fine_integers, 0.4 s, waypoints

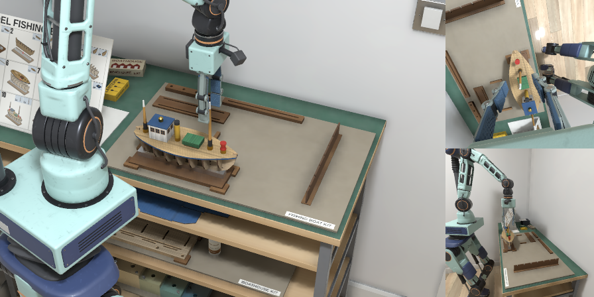R 396 -53 1027, 1 0 -100, -96 -29 -1, 60. Camera -630 -931 2017, 60 49 -64, 64 -77 0
39601,-5288,102672,-25222,18654,-46,5959

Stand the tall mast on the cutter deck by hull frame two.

37358,-4331,110467,-25238,18626,-43,5959
